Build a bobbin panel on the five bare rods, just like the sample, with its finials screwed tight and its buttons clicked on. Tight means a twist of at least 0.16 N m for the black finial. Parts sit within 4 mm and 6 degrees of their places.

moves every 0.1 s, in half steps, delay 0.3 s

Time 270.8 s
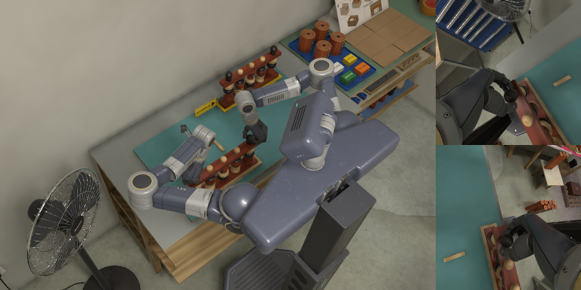C555 R536853511466594504593534487031t515523625i523569626m506569625r490540566l478540559e597782532 L480853467526594522572466560031t515478625i524432626m507432626r490459566l479461559e446782410

Rt500514497i499496498m500497498r500500497l501500498 Lt502482496i499507498m499505497r500500497l500500497
R502498499t501517496i499493498m499493498 Lt502482496i499508498m499507497
R502498496500518500500r500500497l501500497 L499498498500518500500r500500497l501500497
R501498494500564500500r500500497e503508501 L497498502500564500500r500500497e498482489
R499498491500602500500l501500498 L496498505500600500500m500506498l501499498
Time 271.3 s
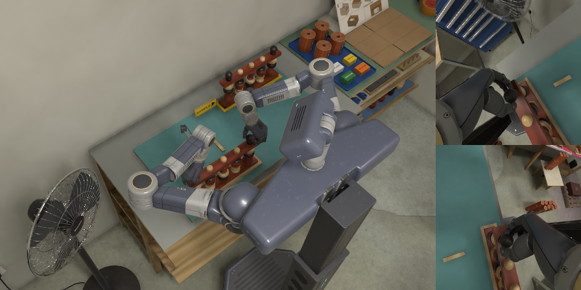C555 R535853511466594504593534487029t515524624i523568625m506568625r490540564l479540558e597782532 L480853467526594522572466560029t515476624i524432625m506432625r490459564l479461557e446782410

R498498489500614500500r500500497l500500498e519518500 L499498506501614502500t501483496r500500497l500500498e494480468
R496498490500616500500e523516499 L500498507503616501500e496478467
R495498492500616500500r500501497l500500498e528512499 L502498506502616499500r499499497l500500498
R492498495501616502500e529510498 L503498505500616500500
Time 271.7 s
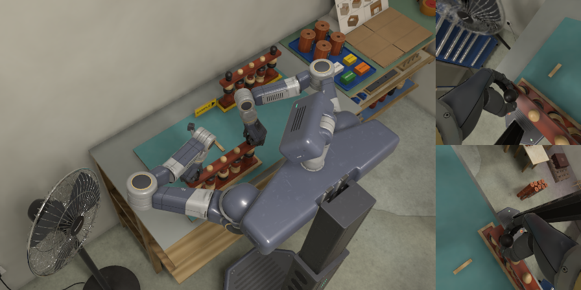C555 R535853511474594522572534440028t515525624i524568625m506568625r490540561l479540555e599785532 L480853468534594505593466514028t516476625i524432625m506433625r491460561l479460555e445778405

R492498495501614502500r500501498l500501498e534508497 L506498506501616502500
R492498498501614502500e538502497 L508498505503614501500t500483496r500499498l500499499
R493498500500610500500 L508498502502610499500
R494498502498606501500i499493498m500495498r500501499l500501499e528492496 L507498500502608499500
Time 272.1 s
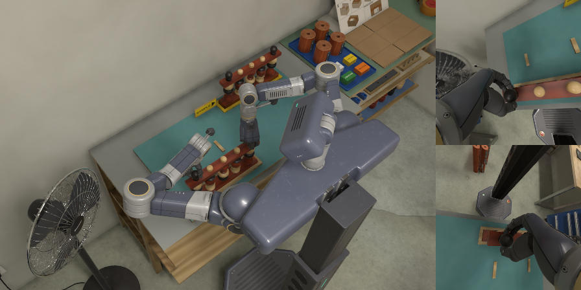C555 R535853511501594535499535406028t515525624i524568625m506567625r490541558l479540553e606787532 L480853468525594476569465437028t515476625i524433625m506433625r490459558l479460553e444775398

R494498502501606502500 L509498499502606499500r500498499l500499499
R495498503503606501500 L511498498500606500500e499518506
R496498505501606502500t502516496r499501499 L510498496500608500500e500518514
R499498506501608502500e511496498 L508500495500610500500e498524515
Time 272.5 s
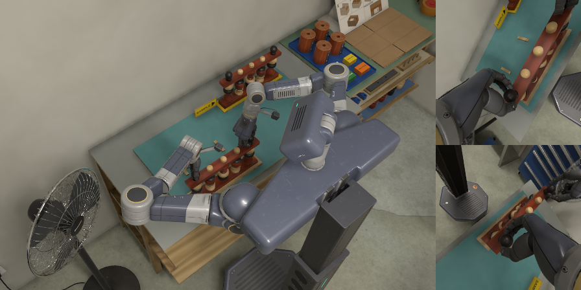C555 R535854511528594520424534445028t515524624i524567625m506567625r490542557l478541551e614786531 L480853468496594466490465407028t515476625i524433625m506433625r490458556l478459551e444777394

R499498506500610500500e506522498 L509498492502612499500e501524523
R502498506500612500500 L508498490500612500500e503522527
R502498506502612499500 L506500491500614500500e504518536
R503498505503614498500 L505500490500616500500e505514537
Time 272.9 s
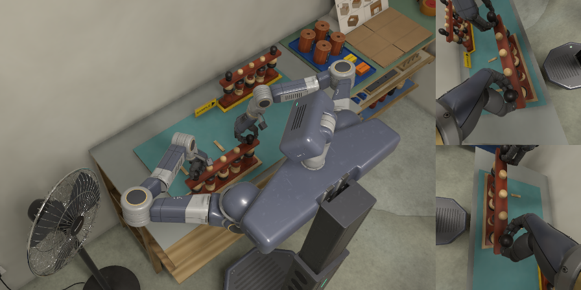C555 R535854511534594492408535519028t514524624i524567625m506567625r490542556l478542551e617785531 L480853468472594480424466445028t515476625i524433625m506433625r490457556l478458551e444781397

R506498506502616499500t504516496r500501500 L504498488498616501500e506508539
R508498505503616501500e464526504 L502498489498618501500t499483496e509498544
R508498502502616499500e457528504 L501500490498618501500e509492540
R510498501501616497500e453514504 L497498492498618501500e509492532
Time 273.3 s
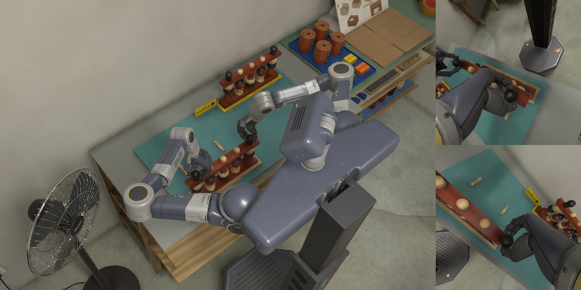C555 R535854512519594471447535577028t513524624i524567625m506567625r490542556l478542551e613786531 L480853467466594505407466512028t516476625i524433625m506433625r490457556l478458551e444784404

R509498499501616497500e453516501 L496498493499618503500e505488530
R508498497502616499500t504514497e461528499 L496500493499616503500t498485496e507484522
R506498498502584499500t502506499i499497499m500498499e473524498 L497500495498584501500t499493499i499503500m500503500e502486515
R504498500501536497500t500499500i500501500m500501500 L500498496498536501500t500501500i500499500m500499500
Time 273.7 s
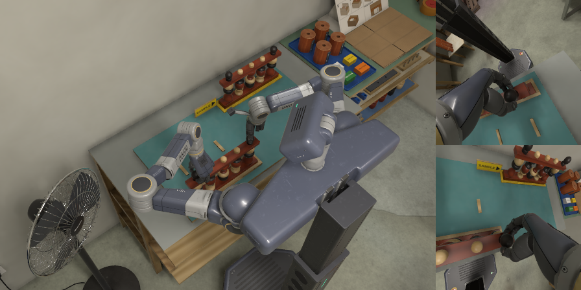C555 R535854512486594468536535586028t514525624i524567625m506568625r490543556l478542551e605791532 L480853467486594532460465585028t516475625i524433625m506433625r490457556l478458551e446782410

R501498502501474497500t500498500i500502500m500502500 L502498496499476503500t500502500i500498500m500498500
R498498504500418500500t500497500i500503500m500503500e517474501 L506500498499420503500t500503500i500497500m500497500e496512493
R495498503500392500500t500497500i500504500m500504500 L507500500498390501500t500503500i500496500m500496500
R496498500502384499500i500503500m500503500e533470500 L508498502500384500500t500503500m500496500r500501502l500501501e493514478
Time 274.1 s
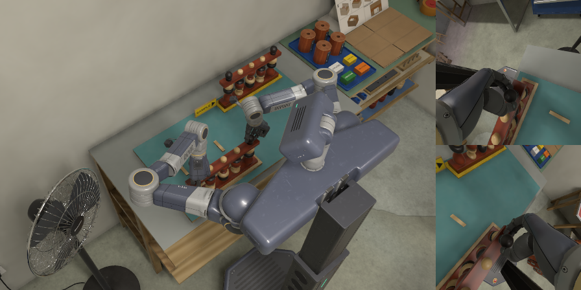C555 R535854512476594475564535569030t514523624i524568625m506569625r490543556l478542551e602793532 L480853467497594534491466594031t516477625i524432625m506432625r490457556l478458551e446781412

R493498497500384500500 L507498503500384500500i500497500r500502506l501502505
R494498494500384500500r500499502l500499501e536478496 L505498504500384500500t500500499r500502504l500501504e493506471
R494500494501384502500i500501500r500498504l501499504e533480496 L503500505500386500500m501499500r500503504l501502504
R496500493501384502500m500501500r500499503l500499503e530490495 L502498506500386500500r500502504l501502503
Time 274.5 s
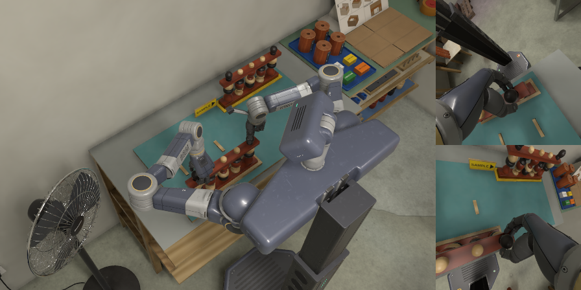C555 R535854512503594466493534594038t514520624i524572625m506573625r490543556l478542551e610787532 L481853467473594521426466558039t515481625i524427625m506427625r490457557l478459551e445784407

R498498494500386500500e521498496 L499498506500386500500l501501503
R500498493500388500500r500500502l500500502 L498500504500388500500
R499498491501388502500e504504500 L498500504500390500500r500500502l500500501e496482472
R501500490501390502500t501500500r500500502e496506500 L496498505500390500500l500500501
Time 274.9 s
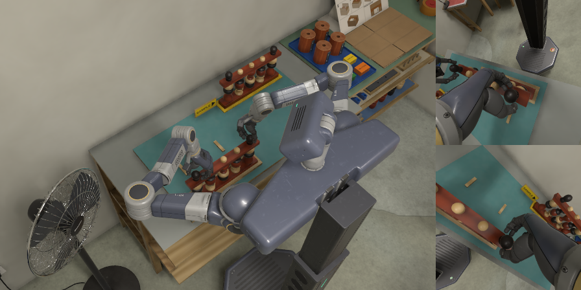C555 R534854512528594480423534554039t514519624i524573625m506573625r490541559l478540554e616784531 L481853468466594492408465479039t515480624i524426625m506426625r490461563l479462557e444783399

R504500491500390500500r500500502l501500502e485510502 L495498503500390500500r500499501
R505500492500392500500r500500502e483514504 L496498500500392500500r500499501l500499501
R506500494501394502500r500500502e476516503 L494500499500394500500e498498494
R507498493500394500500r500500502l500499501e472514504 L493500497500394500500
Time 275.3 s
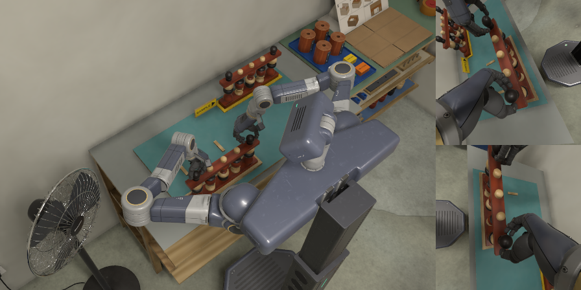C555 R534854511532594511411534469039t515519624i524573625m506574625r490541562l478540557e615785531 L480853468487594468464465413039t515480624i524426625m507426625r490460565l479462559e444777395

R507498493500392500500e467508504 L495500496500394500500
R508500495500390500500r500499501l500499501e463500505 L497498495500390500500
R511500498500386500500r500499501l501500501e457500504 L496498493500384500500
R510498501501384502500e463498502 L497498492500384500500
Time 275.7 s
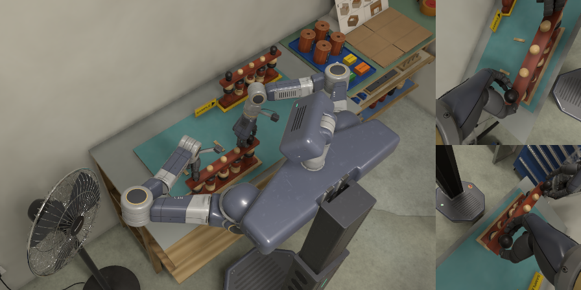C555 R535853511517594529453534418039t515519624i524573625m506574625r490541564l478540558e609788532 L480854468511594467529465411039t515480624i524426625m507426625r490460566l479461560e444776395

R508498502501384502500e461490501 L497500492500384500500
R508500502502384499500r500500501 L500500493500384500500
R508500505502384499500e469486501 L502498492500384500500
R506500506500384500500e477478501 L504500491499384498500
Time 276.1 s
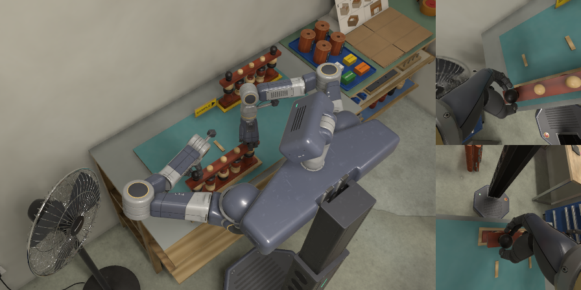C555 R535853511487594532533534412039t515519624i524573625m506574625r490540565l479539559e602787532 L479853468532594487587466465039t515480624i524426625m507426625r490460566l479461560e444777402

R503500505500396500500t500505500i500496501m501496501e482478502 L506500491499394498500t500496500i500505500m500505500
R502498503500436500500 L504498495498436501500
R502498499500476500500t500505500i500495500m500495500 L501498497498476501500t500496500i500506500m500505500
Rt499500500i500493500m500494500 L501502497500494500500t500502500i500506500m500505500
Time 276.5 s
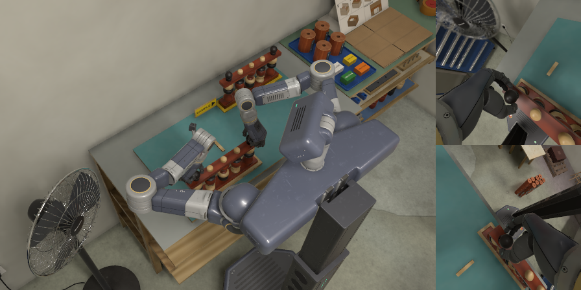C555 R536854511466594508591535477037t515520625i524572625m506573625r490540566l479539559e597783532 L480854467529594519578465552038t515480624i524427626m507427625r490460566l479461560e445784408

Ri500494500m500494500 L501500497i500506500m500505500
Rt500502500i499499500m500499500 Lt500499500i499501500m499500500
Rt501509498i499498498m500498498r500500499 Lt501492499i499503499m500502499r500500499l500500499
R499498498500512500500t501515497i499495498m500496497r500500497l500500497 L503498501500512500500t501487498i499505498m500504498r500500497l501500497
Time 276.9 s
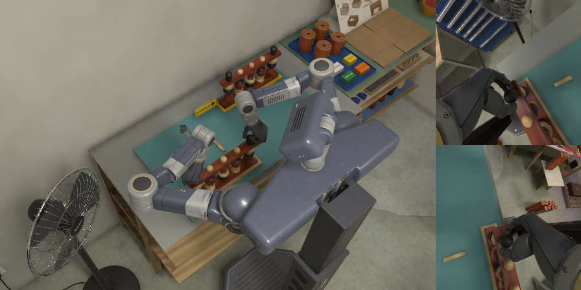C555 R536854511466594505593534487031t515522625i524567626m506568626r490540566l479539559e597782532 L479854467526594522572466561032t515480624i524433626m507433625r490460566l479461560e446785409

R500498496500554500500t501517496i499493498m499493497 L499498503500554500500t501492499i499504499m500503499
R499498491500596500500i499492498r500500497e510518501 L499498506502596499500t500492499i499505499m500504499r500500497l501499497e494474480
R498498489500614500500t502514497r500500497l501501498e516518499 L500498507503614501500t500491498i499506498m500504498r500500497
R496498490500616500500l501501498e523520499 L502498506501616502500l500500498
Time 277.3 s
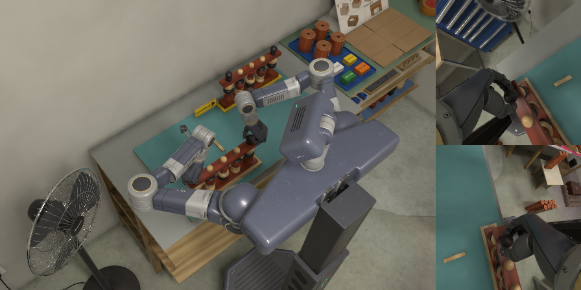C555 R535854511467594511589534470028t514524624i524567625m506568625r490540564l479539557e597784532 L479854467530594516582466546030t515478624i524434625m506433625r490460563l479461557e445784408

R495498492501616502500t502514497r500500497l501501498e528516499 L503500505501616502500r500500497l500500498
R494498494501616502500l500500498e532510498 L503498505500616500500t499490498m500505498l500500498
R492498495498616501500r500501497l500500498e534506497 L505498504500616500500t499489498m500505499r500499497l500499498
R492498498498614501500e538504497 L507498503502616499500t499487498i499506499l500499498
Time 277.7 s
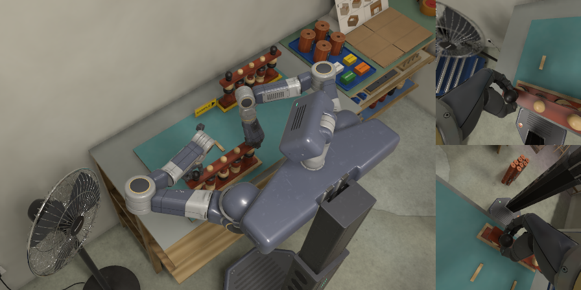C555 R535854511484594531544534417028t515524624i524567625m506567625r490540561l479540555e602787532 L480854468533594491591466477029t516478624i524434625m506433625r490460561l479460555e444778401

R493498500500610500500r500501498l500501498 L508498502503612501500m500506498r499499498
R494498502500608500500e528494496 L507498500503608501500r499499498l500499498
R494498502501606502500 L506498498500606500500t500487497i499507498
R495498503501606502500t502515496r499501499 L508498497500606500500e499514503
